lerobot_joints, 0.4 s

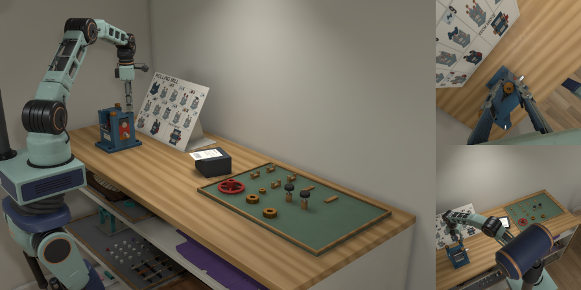R joints -36 46 -1 65 1 70 68, 533 361 192, 0 0 -100, -54 -84 0, 33. Torso joints 419. Base. Camera -519 -1542 830, 59 72 -36, 77 -63 -1
{"j1.pos": -36.3, "j2.pos": 45.5, "j3.pos": -1.1, "j4.pos": 64.9, "j5.pos": 0.8, "j6.pos": 69.8, "j7.pos": 68.0, "grip.pos": 24, "t1.pos": 419.4, "forward.pos": 0.0, "left.pos": 0.0, "turn_left.pos": 0.0}

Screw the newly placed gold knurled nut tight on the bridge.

{"j1.pos": -30.3, "j2.pos": 45.9, "j3.pos": 9.8, "j4.pos": 64.9, "j5.pos": -7.2, "j6.pos": 70.0, "j7.pos": 20.5, "grip.pos": 24, "t1.pos": 419.4, "forward.pos": 0.0, "left.pos": -0.2, "turn_left.pos": 0.0}
